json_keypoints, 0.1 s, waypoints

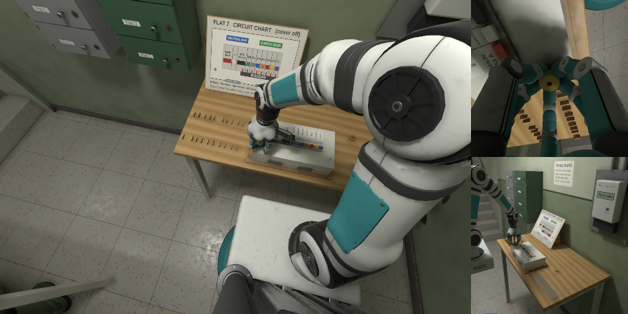R 404 198 95, 0 0 -100, -30 95 0, 19, tips 0 -17 146, 17 -6 146, 11 13 146, -10 14 146, -17 -6 146. Base. Camera 2 202 760, 43 10 -90, 23 -97 0
{"arm": {"points": [403.8, 197.1, 215.5, 409.8, 179.2, 95.4, 398.2, 215.9, 95.5], "thumb": [0.0, -17.3, 145.8], "index": [17.1, -6.3, 145.7], "middle": [10.8, 13.4, 145.8], "ring": [-10.1, 14.0, 145.7], "little": [-16.8, -5.8, 146.0]}, "base": [0.0, 0.0, 0.000]}

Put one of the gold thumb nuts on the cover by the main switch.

{"arm": {"points": [403.7, 197.0, 213.5, 407.4, 186.4, 93.4, 400.5, 208.8, 93.5], "thumb": [0.0, -3.6, 138.0], "index": [-1.8, -1.6, 134.6], "middle": [-0.7, -1.3, 134.8], "ring": [3.3, 0.8, 134.8], "little": [4.1, -3.6, 134.0]}, "base": [0.0, -0.2, 0.000]}
